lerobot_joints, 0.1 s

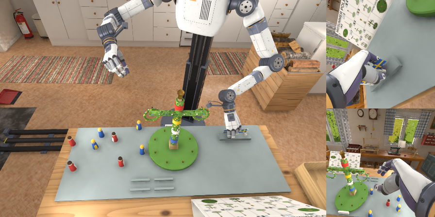R joints 43 52 -42 100 83 -36 18, 616 -160 395, 12 66 -74, 91 23 34, 36, tips 15 21 125, 24 72 125, 7 72 126, -10 40 66, -21 39 59. L joints 3 44 -39 98 -10 -71 67, 442 379 49, -7 32 -94, -92 -39 -6, 10, tips 15 -32 124, 24 -57 126, 7 -58 126, -10 -40 66, -21 -39 60. Torso joints 913. Base. Camera 1176 273 891, -63 -27 -72, -43 90 4
{"right_j1.pos": 43.0, "right_j2.pos": 51.6, "right_j3.pos": -42.1, "right_j4.pos": 100.0, "right_j5.pos": 83.1, "right_j6.pos": -36.2, "right_j7.pos": 18.1, "right_grip.pos": 37, "right_thumb_x.pos": 14.6, "right_thumb_y.pos": 21.4, "right_thumb_z.pos": 124.8, "right_index_x.pos": 24.1, "right_index_y.pos": 72.4, "right_index_z.pos": 125.5, "right_middle_x.pos": 6.6, "right_middle_y.pos": 72.3, "right_middle_z.pos": 125.6, "right_ring_x.pos": -10.2, "right_ring_y.pos": 40.2, "right_ring_z.pos": 65.9, "right_little_x.pos": -21.2, "right_little_y.pos": 39.3, "right_little_z.pos": 59.1, "left_j1.pos": 3.3, "left_j2.pos": 43.6, "left_j3.pos": -39.2, "left_j4.pos": 97.7, "left_j5.pos": -9.9, "left_j6.pos": -71.0, "left_j7.pos": 67.2, "left_grip.pos": 11, "left_thumb_x.pos": 15.2, "left_thumb_y.pos": -32.0, "left_thumb_z.pos": 124.2, "left_index_x.pos": 24.0, "left_index_y.pos": -56.8, "left_index_z.pos": 125.6, "left_middle_x.pos": 6.5, "left_middle_y.pos": -58.1, "left_middle_z.pos": 125.7, "left_ring_x.pos": -9.8, "left_ring_y.pos": -40.3, "left_ring_z.pos": 66.1, "left_little_x.pos": -20.9, "left_little_y.pos": -39.4, "left_little_z.pos": 59.6, "t1.pos": 912.7, "forward.pos": 0.0, "left.pos": 0.0, "turn_left.pos": 0.0}

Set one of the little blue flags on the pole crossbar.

{"right_j1.pos": 43.0, "right_j2.pos": 51.6, "right_j3.pos": -42.1, "right_j4.pos": 100.0, "right_j5.pos": 83.1, "right_j6.pos": -36.2, "right_j7.pos": 18.1, "right_grip.pos": 37, "right_thumb_x.pos": 14.6, "right_thumb_y.pos": 21.4, "right_thumb_z.pos": 124.8, "right_index_x.pos": 24.1, "right_index_y.pos": 72.4, "right_index_z.pos": 125.4, "right_middle_x.pos": 6.6, "right_middle_y.pos": 72.4, "right_middle_z.pos": 125.6, "right_ring_x.pos": -10.3, "right_ring_y.pos": 40.1, "right_ring_z.pos": 66.0, "right_little_x.pos": -21.0, "right_little_y.pos": 39.8, "right_little_z.pos": 58.4, "left_j1.pos": 3.3, "left_j2.pos": 43.6, "left_j3.pos": -39.1, "left_j4.pos": 97.8, "left_j5.pos": -9.9, "left_j6.pos": -71.0, "left_j7.pos": 67.2, "left_grip.pos": 0, "left_thumb_x.pos": 15.1, "left_thumb_y.pos": -35.3, "left_thumb_z.pos": 124.2, "left_index_x.pos": 24.0, "left_index_y.pos": -51.4, "left_index_z.pos": 125.6, "left_middle_x.pos": 6.5, "left_middle_y.pos": -52.0, "left_middle_z.pos": 125.7, "left_ring_x.pos": -9.8, "left_ring_y.pos": -39.6, "left_ring_z.pos": 66.1, "left_little_x.pos": -20.7, "left_little_y.pos": -39.3, "left_little_z.pos": 59.7, "t1.pos": 912.7, "forward.pos": 0.0, "left.pos": -0.1, "turn_left.pos": 0.0}
